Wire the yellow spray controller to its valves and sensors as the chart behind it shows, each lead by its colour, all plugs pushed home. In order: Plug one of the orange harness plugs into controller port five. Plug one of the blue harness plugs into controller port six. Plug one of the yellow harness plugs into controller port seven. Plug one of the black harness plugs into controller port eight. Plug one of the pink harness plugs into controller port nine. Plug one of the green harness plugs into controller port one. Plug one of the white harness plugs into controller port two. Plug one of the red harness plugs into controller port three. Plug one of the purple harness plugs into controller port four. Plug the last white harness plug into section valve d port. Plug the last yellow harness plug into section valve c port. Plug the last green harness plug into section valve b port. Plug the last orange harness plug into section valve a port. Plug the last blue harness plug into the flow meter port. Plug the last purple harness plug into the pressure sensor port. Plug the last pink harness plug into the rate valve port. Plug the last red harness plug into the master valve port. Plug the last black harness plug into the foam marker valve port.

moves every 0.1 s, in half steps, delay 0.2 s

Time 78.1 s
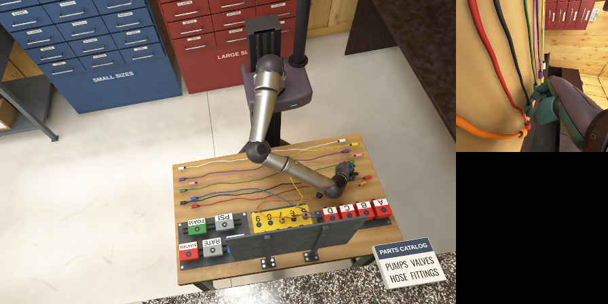C559 R603847418576564512484500599003t515534624i516559626m507544566r490541558l479540553e497773413

R491446509497488506500
R485414509494466516500t501510497i501490496m500501498r499501499l500501499
R476398504491446527500t501506498i501494498
R468394495487430535500t501507498i501493498m500501500l500500501
R463400486482422536500t501509497i502491497r500501500
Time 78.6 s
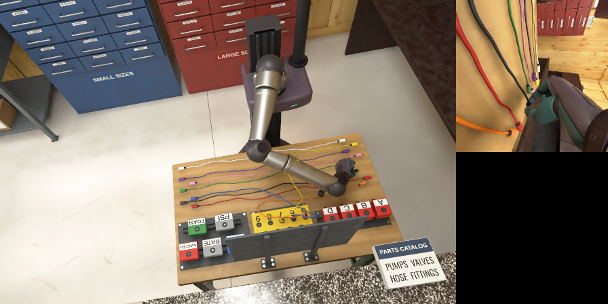C559 R601837419569569521471501596004t515533624i516559626m507545563r490542556l478542551e500763410

R460410480478420536500t501510497i502490497
R458418478475420534500t501512497i502488496l500500499
R454428475471420531500t501513496i502487495
R452434475469420529500t501514496i502485495
R450440473465420525500
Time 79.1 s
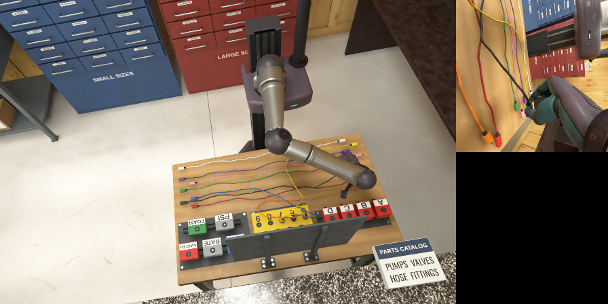C559 R592820416534586537426501567004t515533624i516559626m507545563r490543556l478541551e519742407

R450446473464420521500e552402521
R448450473460418516500m500500499e539390528
R446454473459420512500e523390530
R444458472459420508500
R442462472460420502500
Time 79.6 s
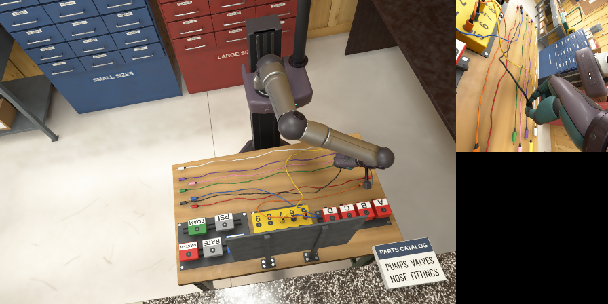C559 R581810410505597523402500518004t515533624i516559626m507545563r490543556l478541551e528723411

R440466472458420498500
R436468472458420494500
R435470469459420488500
R433472467461420484500
R431474465464420480500t502513496i502487496l501501500e389426543
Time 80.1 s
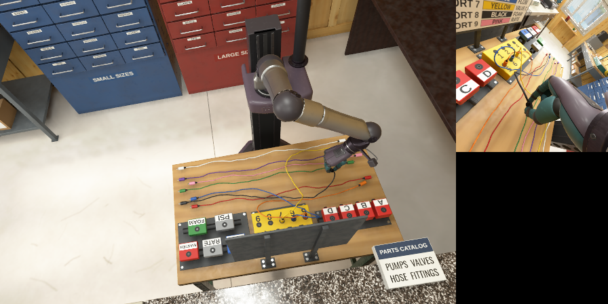C559 R569804403501600495407499464004t515533624i516559626m507545562r490543556l478541551e520704417

R429478465466420477500t501514495i502486495
R427480463471420473500
R426482459473420469500
R424482456477420466500e319476585
R420486454479420464500e298506595
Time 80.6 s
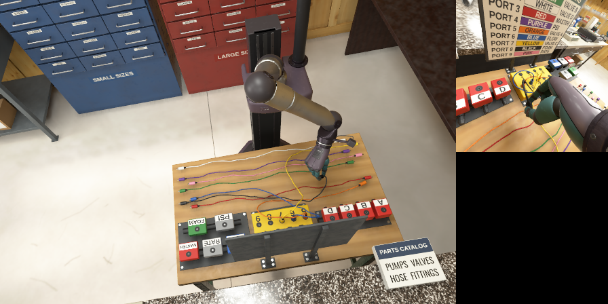C559 R556800394525595480439499421004t515533624i516559626m507545562r490543556l478542551e495691428

R415488449484420460500e285542605
R409490443488420459500e286578612
R398494430492420459500
R387500421496426461500
R370508411497446472500
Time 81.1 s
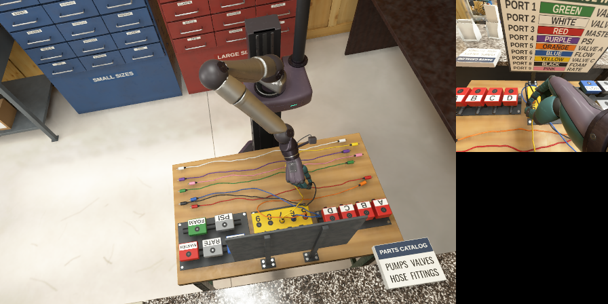C559 R542797383557582494490499400004t515533624i516559626m507545562r490543556l478542551e456698447

R361520406
R361536404
R370556409
R389578423
R410596439
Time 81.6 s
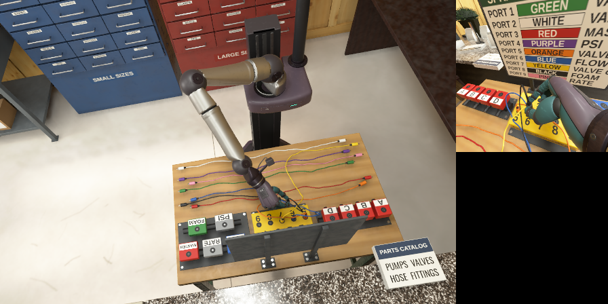C559 R517801366566574508514498401004t515533624i516559626m507545562r490543556l478542551e441717453

R441598462
R468588481
R486568497
R496550504
R497534508t501510497i501490496r500501499
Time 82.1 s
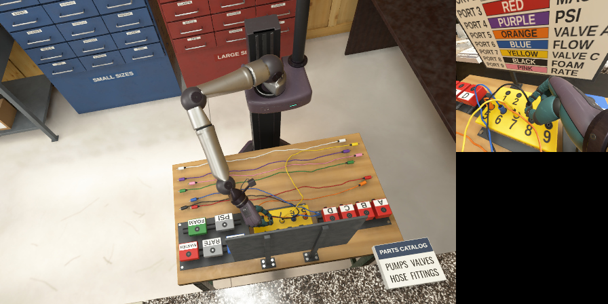C559 R505819357567574508514498401004t515533624i516559626m507545562r490543556l478542551e439734449

R499522510t501506499i501494498m500500501
R499510512r500500501l500499501
R501504512m500499502
Rt501507498l501499502
hold
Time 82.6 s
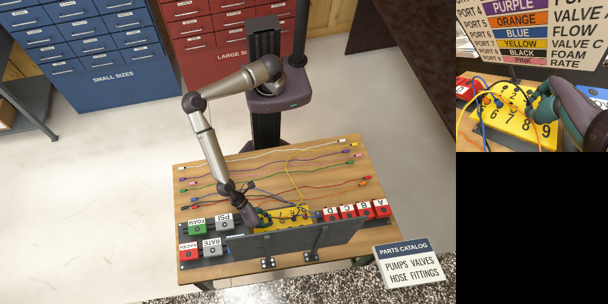C559 R504824359567574507513498401004t515533624i516559626m507545563r490543557l478541551e438738450

hold
hold
hold
hold
R504498502
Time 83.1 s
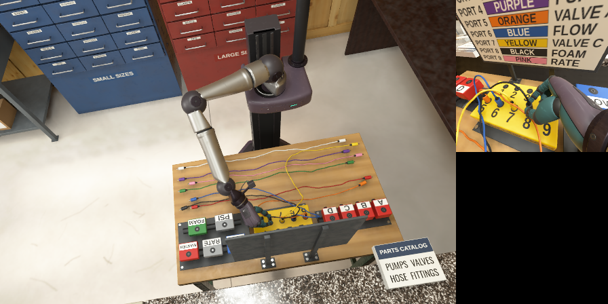C559 R504824359567574507513498401004t515533624i516559626m507544564r490543557l479541552e438738450

hold
hold
hold
hold
hold
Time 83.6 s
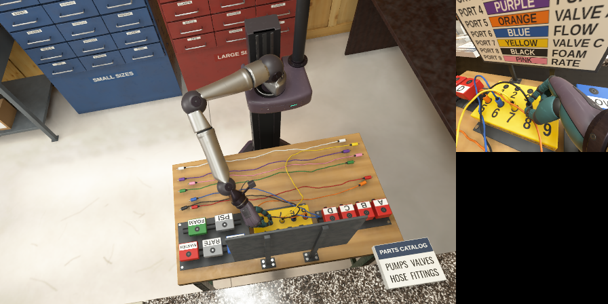C559 R504824359566574507513498401004t515533624i516559626m507544564r490543557l479541552e438738450

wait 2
R502502502500500502500
R504508502
R504510502
R502510502500500502500
R502510502
R502510504i501492498m500500501r500499500
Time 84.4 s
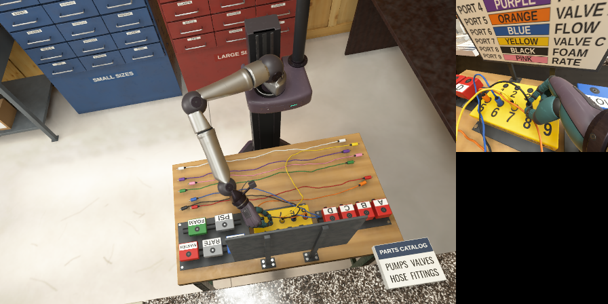C559 R505826359566575507513498401004t515533624i516559626m507544564r490543557l479541552e438739450

R502510504
R500508504
hold
Rt500508498i501490497
Rt500510497i502489496m500501499r500501499l500500499
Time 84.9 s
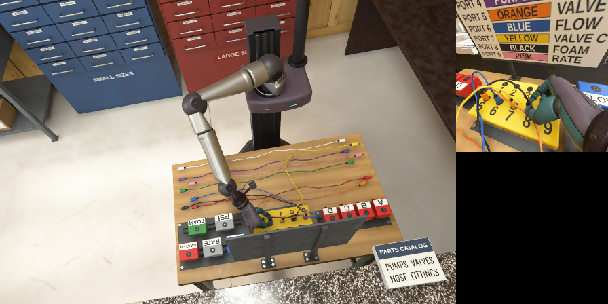C559 R505827359566575507513498401004t516533624i516559626m507544565r490542558l479541553e438740449

R502502502t500511497i502488496l500501499
Rt500513496i502486495m500501498
Rt501514496i503485495r500500499
R502504502t502522492i504477491
R502508504t503530487i506470485
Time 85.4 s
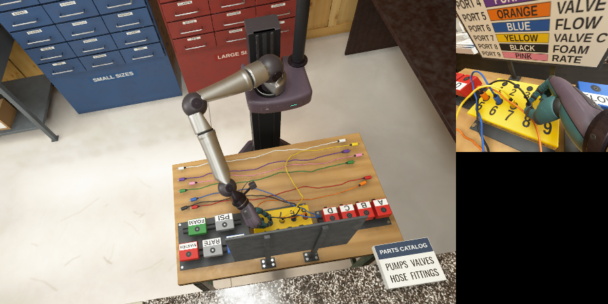C559 R505827359565575507513498401004t516533624i516558625m507545563r490543557l478542552e438740449

R502510504t503531487
R502514504i504470484
R500516504
R499518506t503531486l500500499
R499520506
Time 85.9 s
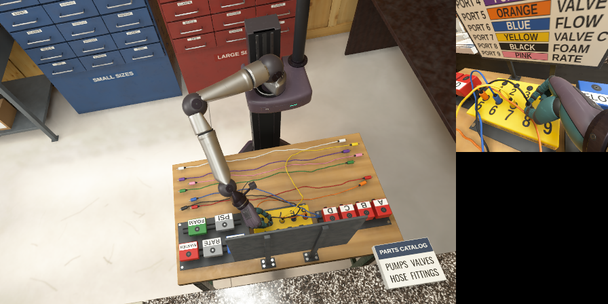C559 R505828359566575507513498401003t516533624i517557625m507545563r490543556l478542551e438741449

R501522506
R501522506
hold
hold
R502508504
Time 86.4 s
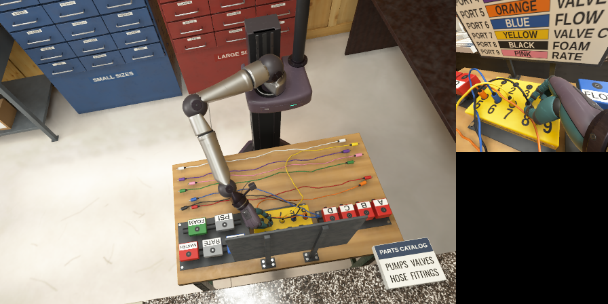C559 R504830359566575507513497401003t517534624i517558626m507545563r490543556l478542551e438743449

R502502504t500522492i503478490m499500502r500499502l500499501
R502498504t499505498i500495497m499499504r500498506l501498505
R502496504t498494500i498507499m499498509l500499506
R502496504t498492500i498509500m500499505r500499507l501498507
Rt498491500i498509500
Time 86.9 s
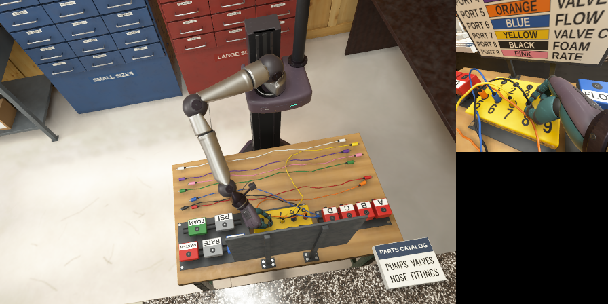C559 R504830360566575507513498401004t516533624i516561625m506544567r490541561l478540555e438742449

Rt499495501i499505501m500500502r500499503
Rt500499500i500501500m500500502r500500502l500500501
Ri500499500m500500502
Rt500501500m500500502
R494494501t500504499i500496499m500500502
R482486498t501513497i502488497m500500499r500500498l500501498
R464472496t501504499i501495499m500500501r500500499l501500500
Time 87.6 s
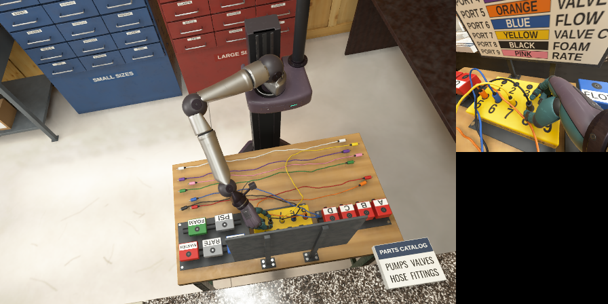C559 R504829360565575507513498401014t515526624i515568625m506543573r490540566l479539559e438741450

R446456493t501512497i502488497m500500499r500500498l500500498
R448444501t500498501i500501501m500500502r500500501l500500501
R468436515500502502500t499493502i499506502l500500501
R510438539499514506500
R558446566500536516500
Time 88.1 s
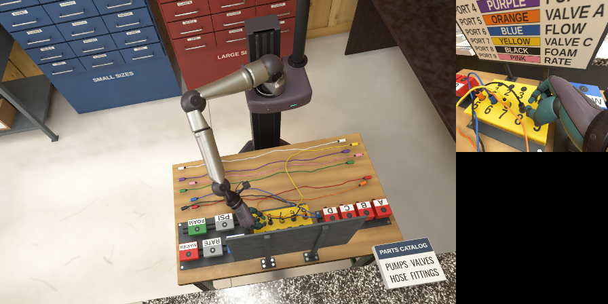C559 R496822359565575507513498401000t516536622i517558623m506543573r490540565l479539558e436735453

R592458585502556524500
R609472595503570530500
R613482596507576533500e585388436
R610488591511580533500
R606494587515584534500
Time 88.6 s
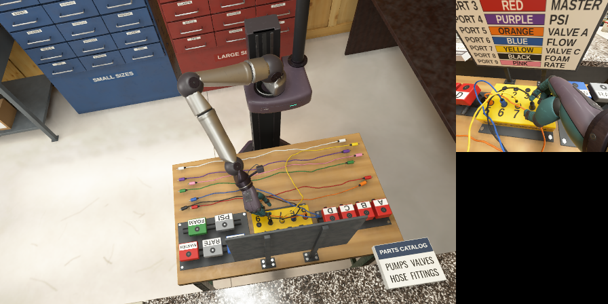C559 R509814371555583490484499401012t515528624i516565625m506543574r490540566l479539560e442713454

R602496582519584534500
R601498576523586534500e683492353
R599500574527584531500e682518369
R600502570531584527500e672540388
R598504568534584523500e660554407
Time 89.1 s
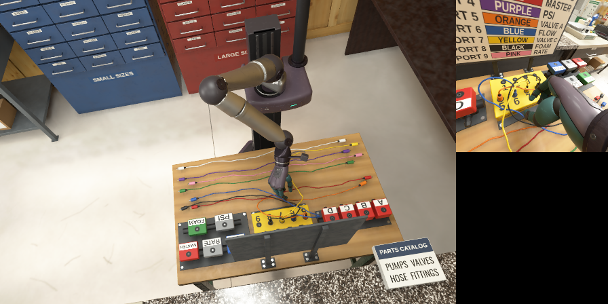C559 R528813386525594476433499426012t515528624i516565625m506543574r490540566l479539560e473706427

R598506566536586520500e644564424
R596506564537586514500e624570440
R596508562539586508500
R595510560540584504500e596560467
R591512557540584500500e583548478
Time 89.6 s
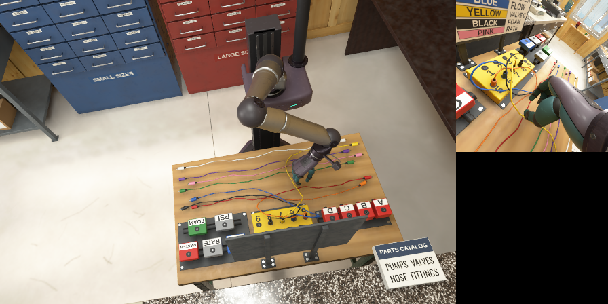C559 R546814399501600490403499475012t515528624i516565625m506543574r490540566l479539560e500717412

R591512557539586494500
R589512557537586490500
R589514559536586485500
R587516559534586481500
R588520561530586477500e473576489
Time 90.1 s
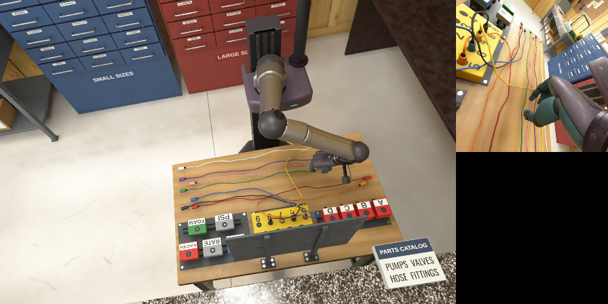C559 R564816411504599515405499532012t515528624i516565625m506543574r490540566l479539560e511727409

R590522563529588473500e457584492
R594526568525588470500e442588496
R599528572523588468500e440582500
R607534581520586464500e439584506
R614540584516584463500
